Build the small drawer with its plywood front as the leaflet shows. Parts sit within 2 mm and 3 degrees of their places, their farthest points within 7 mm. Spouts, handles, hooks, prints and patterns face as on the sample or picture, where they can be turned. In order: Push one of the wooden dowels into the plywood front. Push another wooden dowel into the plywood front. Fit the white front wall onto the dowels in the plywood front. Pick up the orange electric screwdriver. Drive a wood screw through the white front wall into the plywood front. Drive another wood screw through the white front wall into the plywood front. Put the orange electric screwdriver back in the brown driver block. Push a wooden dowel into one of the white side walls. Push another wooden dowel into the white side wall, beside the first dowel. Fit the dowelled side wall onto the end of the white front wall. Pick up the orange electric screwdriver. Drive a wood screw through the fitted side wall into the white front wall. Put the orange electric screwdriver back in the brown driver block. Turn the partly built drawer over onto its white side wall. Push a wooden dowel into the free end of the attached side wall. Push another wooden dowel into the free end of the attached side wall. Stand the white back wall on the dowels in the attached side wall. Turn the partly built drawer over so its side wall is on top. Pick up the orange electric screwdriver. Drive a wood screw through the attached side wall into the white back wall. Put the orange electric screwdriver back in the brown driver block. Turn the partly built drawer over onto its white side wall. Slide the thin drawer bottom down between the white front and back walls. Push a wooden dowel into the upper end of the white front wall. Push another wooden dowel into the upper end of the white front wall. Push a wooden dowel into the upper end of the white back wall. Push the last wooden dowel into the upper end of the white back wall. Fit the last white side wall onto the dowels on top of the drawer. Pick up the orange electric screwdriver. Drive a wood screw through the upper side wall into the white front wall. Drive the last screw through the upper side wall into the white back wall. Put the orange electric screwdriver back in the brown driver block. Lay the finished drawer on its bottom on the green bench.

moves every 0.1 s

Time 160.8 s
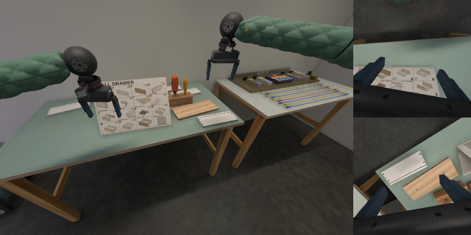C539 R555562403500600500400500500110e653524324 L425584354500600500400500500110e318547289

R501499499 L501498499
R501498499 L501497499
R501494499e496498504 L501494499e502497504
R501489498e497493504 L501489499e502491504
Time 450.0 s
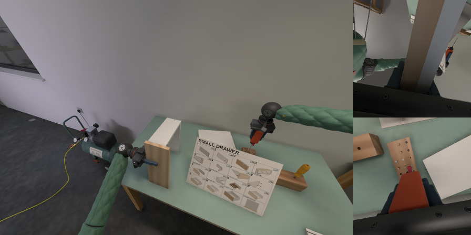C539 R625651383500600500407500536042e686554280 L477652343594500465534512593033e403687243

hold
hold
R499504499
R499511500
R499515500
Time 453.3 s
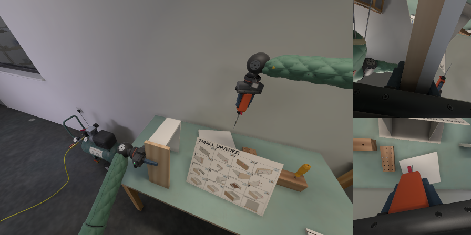C539 R587593392499600496400499509042e674533299 L477651343594500465534512593033e403687243

R455462508499492501500e474482533
R451471509498491501500e470483536
R447477511499490501500e466485539
R445486511499490501500e464490540
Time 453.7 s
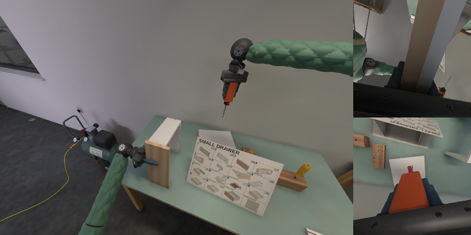C539 R569583396498600494400498497042e663525313 L477651343594500465534512593033e403687243

R445492511499491501500e463493539
R444495511499491501500e460494539
R444497511499491501500e458496538
R442498511499490502500e456500538
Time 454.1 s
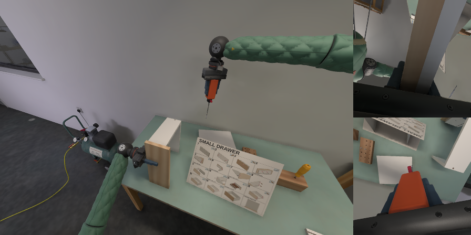C539 R544582402498600491402496482042e647521328 L477651342594500465534512593033e404687242

R443498511500491502500e455501536
R443497511500491502500e453500534
R443497511499491501500e451502533
R444497511499490501500e449504532
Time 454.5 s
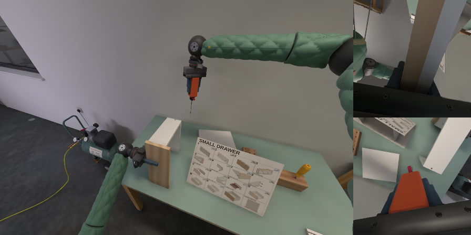C539 R523581406497599490405494471042e629521341 L478651342594500465534512593033e404687242

R445498511500491501500e449504529
R452498509500492502500e454504524
R462499507500494502500
R478503503500496501500
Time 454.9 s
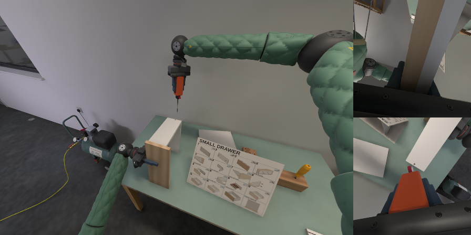C539 R501582411496599488409492459042e613521350 L478651342594500465535512593033e405687242

R490507499
R498505498
hold
hold
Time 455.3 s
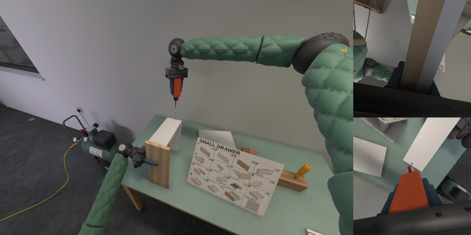C539 R500585411496599488410492458042e610523351 L478651342594500465535512593033e404687242

hold
hold
hold
R502498499
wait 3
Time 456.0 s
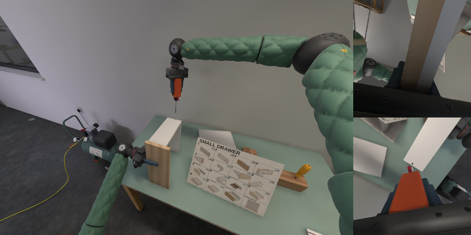C539 R500585411496599488410492458042e610523351 L478651342594500465535512593033e404687242

hold
hold
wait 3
R501504497
R501510496500500501500
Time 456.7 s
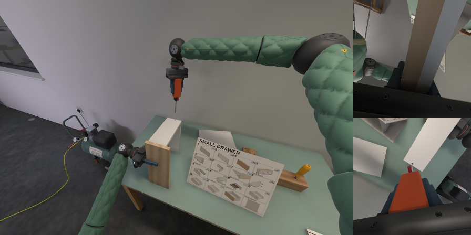C539 R500585411496599488410492458042e610523351 L478651342594500465535512593033e404687242

R501512496
R501510497
R501506497
R500503497
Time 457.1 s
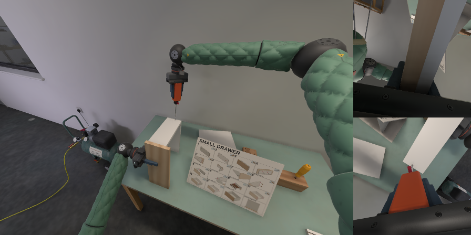C539 R500591410495599488410491458042e611526352 L478651342594500465535512593033e404687242

R500502498
R500502498
hold
hold
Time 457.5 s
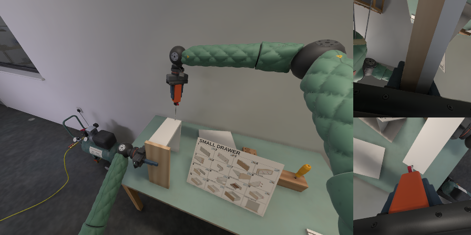C539 R500592410495599488410491458042e612527352 L478651342594500465535512593033e404687242

hold
R501501498e496503502
R500505498e495504503
R500506498
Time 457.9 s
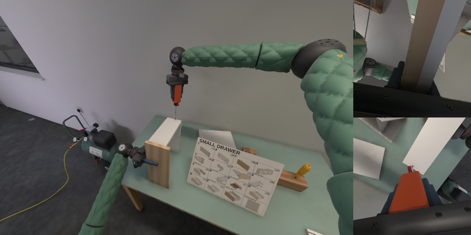C539 R500593410495599488410491458042e612527352 L478651342594500465535512593033e404687242

R500505498
hold
hold
R501502498
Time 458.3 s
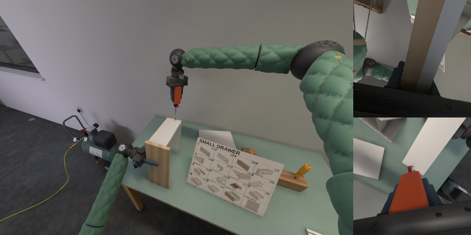C539 R500595410495599489410491458042e612528352 L478651342594500465535512593033e404687242

R500504498
R500507498
R500510498
R501512497500500500500
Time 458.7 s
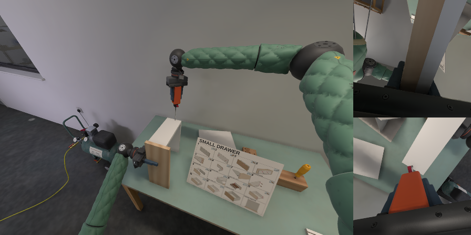C539 R500595410495599489410491458042e611528353 L478651343594500465535512593033e404687243

R501514497
hold
R500515498
hold
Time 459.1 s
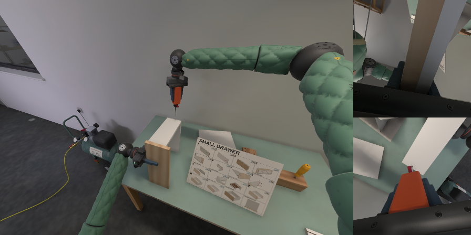C539 R500596411495599489410490458042e611529353 L478651343594500465535512593033e404687243

hold
R500514497
R500514497
R500514497
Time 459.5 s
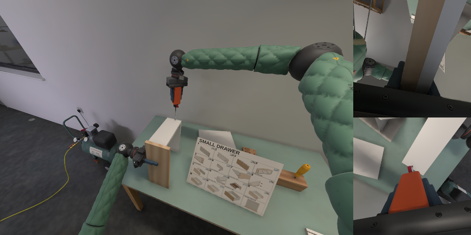C539 R500596411495599489410490457042e611529353 L478651343594500465535512593033e404687243

R500514497
R500514497
R500514497
R500514497
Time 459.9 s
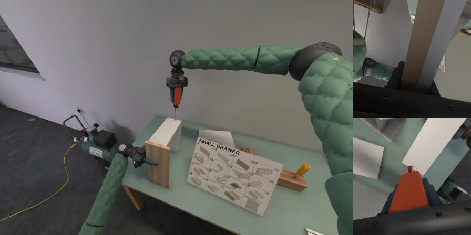C539 R500596411495599488410490457042e611529353 L478651343594500465535512593033e404687243

R500514497
R500514497
R500515497
hold
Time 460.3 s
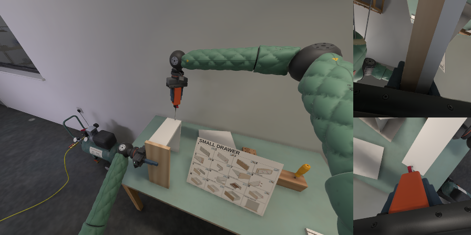C539 R500597411495599488410490457042e611529354 L478651343594500465535512593033e404687243

hold
hold
R500514497
R500514496
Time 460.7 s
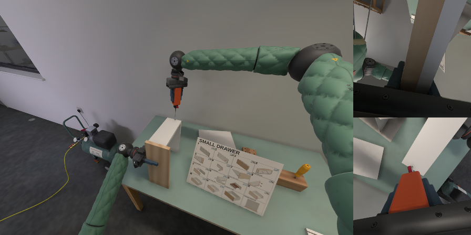C539 R500597410495599488410490457042e611529354 L478651343594500465535512593033e404687243

R500515496
hold
hold
hold
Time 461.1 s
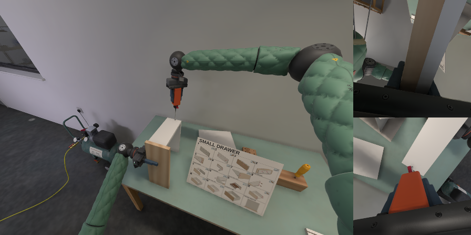C539 R500597410495599489410491457042e611529353 L478651343594500465535512593033e404687243

R500515497
hold
hold
hold
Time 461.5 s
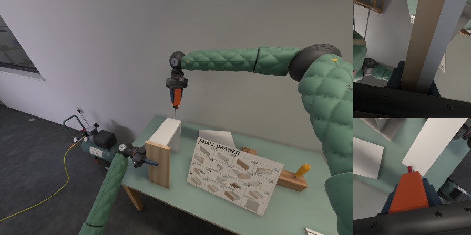C539 R500598410495599489410491457042e611530354 L478651343594500465535512593033e404687243

R500515497
hold
hold
R500515497
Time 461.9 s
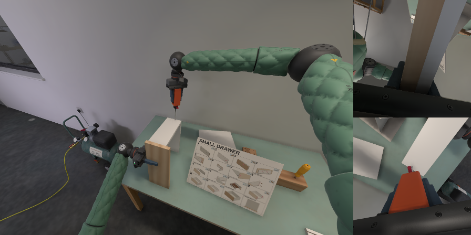C539 R500598410495599489410490457042e611530354 L478651343594500465535512593033e404687243

hold
R500515497
hold
R500515497
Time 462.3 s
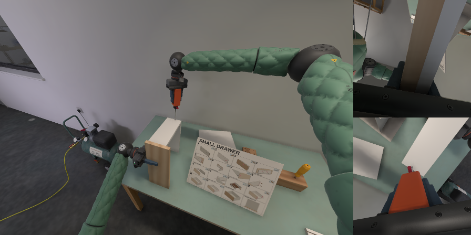C539 R500598410495599489411490456042e611530354 L478651343594500465535512593033e404687243

hold
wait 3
R501508498
R501500498
R501493499
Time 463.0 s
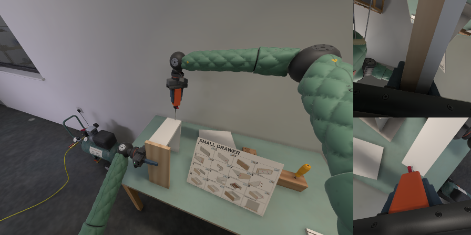C539 R500598410495599488410490457042e612530353 L478651343594500465535512593033e404687243

R501487499
R501487499
R501492498
hold
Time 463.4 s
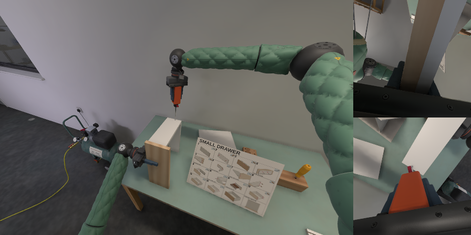C539 R500595409495599489410491458042e612528352 L478651342594500465535512593033e404687242

hold
hold
R502491499
R506485498500501500500
R517486493501502500500
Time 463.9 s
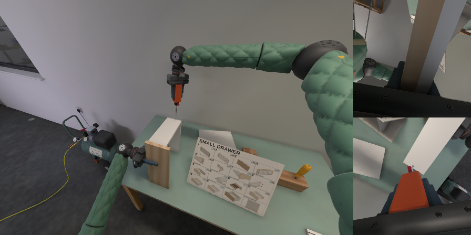C539 R502592409495599489409491459042e613527351 L478651342594500465535512593033e405687241

R529493487501504499500e521498490
R542497481500506499500e534499483
R549498478500507499500e540501479
R552498477500507499500e542503476
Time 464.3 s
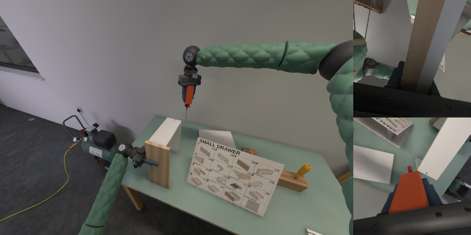C539 R519591402495599490406492466042e627525343 L478651342594500465535512593033e404687242

R553498476500507499500e543503473
R553498476501508499500e541505472
R552498476501508498500e540504470
R551498476500507498500e538506469
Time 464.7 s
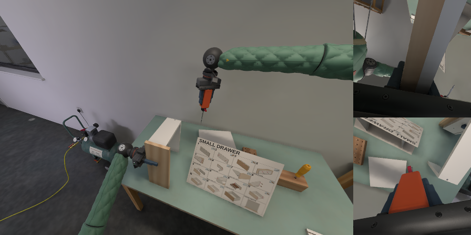C539 R541591392496600492403495477042e647526330 L477651342594500465534512593033e404687242

R550498477500507499500e536507468
R551498477500508499500e536507465
R551498477501508498500e534507464
R550498477501507498500e533511463
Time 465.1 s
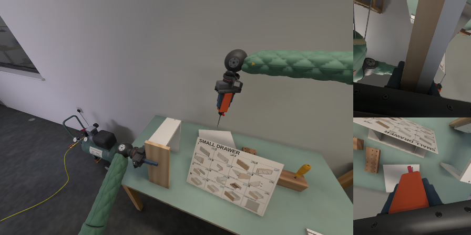C539 R563591383497600494401496488042e664528313 L477651343594500465534512593033e404687242

R550497477500507499500e531510461
R551498476500507499500
R550499477501507499500
R551502477501508499500
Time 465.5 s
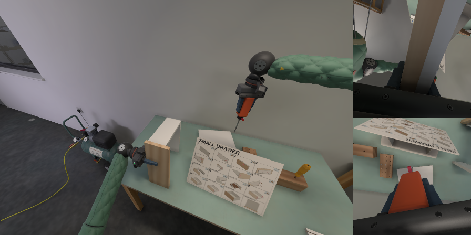C539 R582591375497600495400497497042e678534293 L477651343594500466534512593033e404687242

R549506477501508499500e523517458
R548512477500508498500e520515459
R548517478500507498500
R544522480501507499500
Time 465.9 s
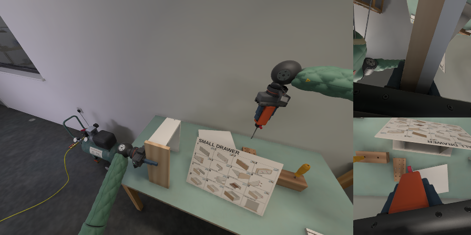C539 R605598365498600496400499510042e687542274 L477651343594500466534512593033e403687243

R542527481501507499500
R540531481501506499500
R539533481501506499500
R539534481501506499500
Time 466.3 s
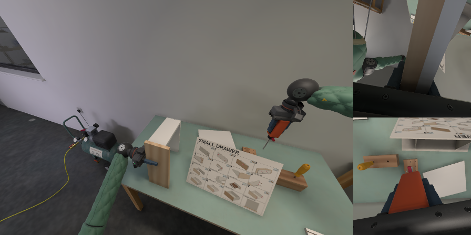C539 R623613358499600498402499519042e693551256 L477651343594500466534512593033e403687243

R537533482501506499500
R538535482501507499500
R538535482501507500500
R538533482501506500500
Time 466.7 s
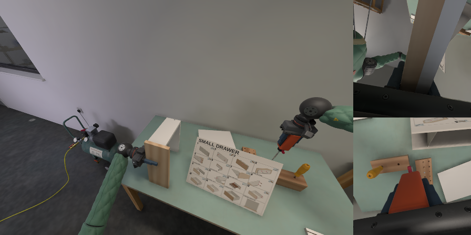C539 R639628351499600499404499528042e695558240 L477651343594500466534512593033e403687243

R538532482501506499500
R534530484500505499500
R526525487500504499500e499506485
R516520492501503499500e499506494
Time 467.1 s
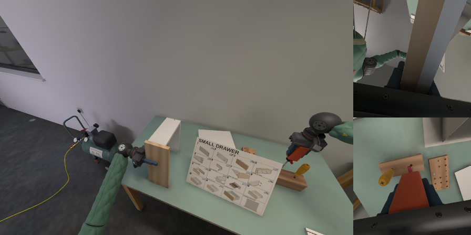C539 R653642345500600499406500535042e695561229 L476651344594500466534512593033e403687244

R506515496
R500508498
hold
hold
hold
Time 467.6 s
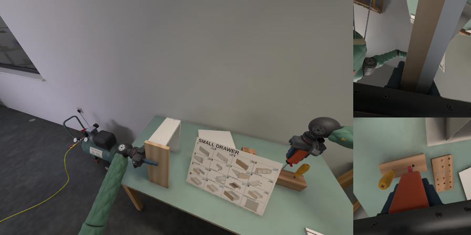C539 R654646344500600500407500536042e695562228 L477651344594500466534512593033e403687244

hold
hold
R498497500
R497497500
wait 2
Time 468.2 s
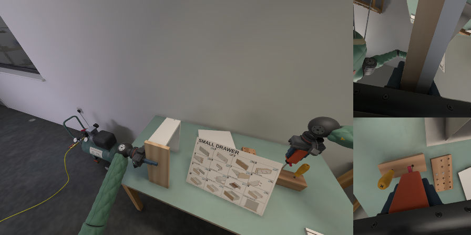C539 R653645345500600500407500536042e695562229 L477651344594500466534512593033e403687244

hold
hold
R499502499
R499508499
R498511499
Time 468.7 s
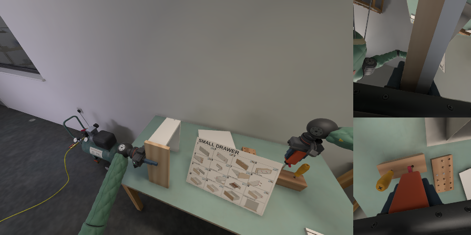C539 R653648345500600500407500536042e695562229 L477651344594500466534512593033e403687244

R499511499
R499511499500500500500
R499513499
R499517499
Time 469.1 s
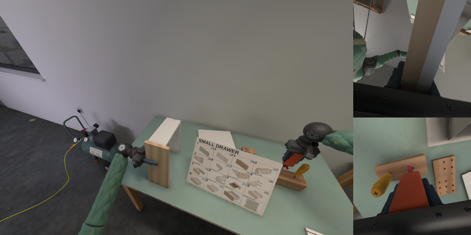C539 R653653345500600499407500536042e695562232 L477651344594500466534512593033e403687244

R499523498
R500532498
R501527499500500501500
R500514499
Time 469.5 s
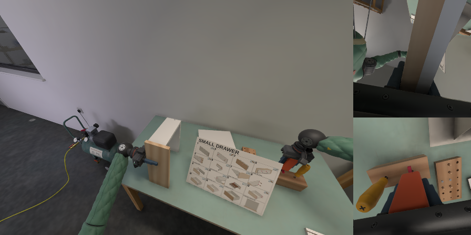C539 R653665345499600500407499535042e695561235 L477651344594500465535512593033e403687244

R498506498
R498500498
R498499498500500499522
hold
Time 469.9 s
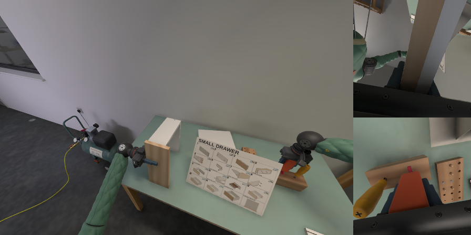C539 R653667345500600500407500536044e695561236 L477651344594500465534512593033e403687244

hold
hold
hold
hold
